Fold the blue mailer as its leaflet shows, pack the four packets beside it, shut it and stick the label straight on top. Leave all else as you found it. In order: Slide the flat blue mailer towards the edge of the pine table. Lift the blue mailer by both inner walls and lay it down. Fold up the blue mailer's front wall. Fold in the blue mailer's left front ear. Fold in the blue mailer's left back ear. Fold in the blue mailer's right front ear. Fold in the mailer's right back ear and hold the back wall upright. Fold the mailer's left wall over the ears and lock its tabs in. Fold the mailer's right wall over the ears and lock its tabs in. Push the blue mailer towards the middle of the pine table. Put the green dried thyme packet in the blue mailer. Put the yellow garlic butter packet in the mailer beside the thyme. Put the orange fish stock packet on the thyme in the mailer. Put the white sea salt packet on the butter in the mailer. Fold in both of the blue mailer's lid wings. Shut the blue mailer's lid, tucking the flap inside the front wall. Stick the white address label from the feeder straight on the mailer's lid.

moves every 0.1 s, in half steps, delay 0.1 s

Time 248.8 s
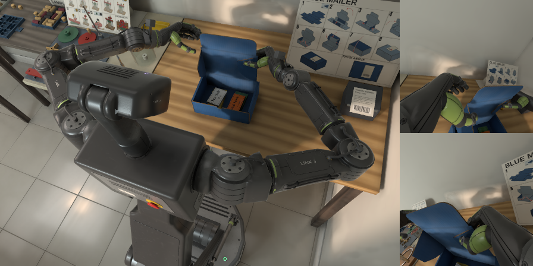C560 R517697433415541534535495594003t514531624i522548625m504550623r488551620l473549609e571680321 L472681446579557478468509406060t515491624i521416626m504415625r487415621l473413609e352663416

L587422490513496521500e602432538
L597440499515496520500e617440532
L605470508515498520500e627454523
L605500517512498519500e625470513
L584522515511498515500e600488506
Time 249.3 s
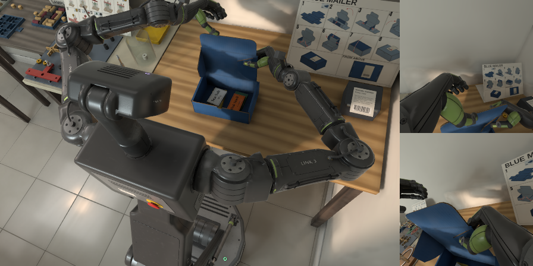C560 R518697433415541534535495594003t514531624i522548625m504549622r488551620l473549610e571679321 L493664445568572487468514406060t515491624i521416626m504415625r487415621l473413609e380647425

L560534508509498511500
Rt501528489i497482491m501494497 L542538502508498508500
Rt501532486i497480489m501493496l500498499 L532536500505498507500
Rt501530487 L517522499504498505500
Rt500524491i498483492m500495497
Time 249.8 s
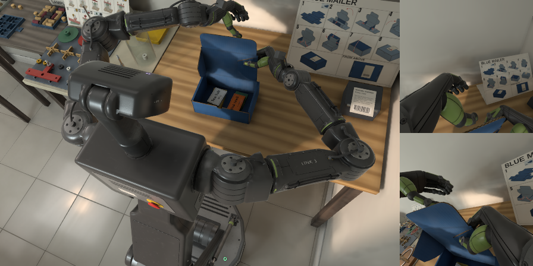C560 R518697433415541534535495594003t514531624i521548625m504549623r488551620l473549609e571679321 L512672448558581494467517407060t515491624i521416626m504415625r487415621l473413609e400646425

Rt500525490i498482491 L497498499
Rt501529488i498480490m501494496l501499499
Rt502533485i497478488m501492495r500499500
Rt500526490i498482491m501494497r500500501
Rt500523492i498483492m500495498
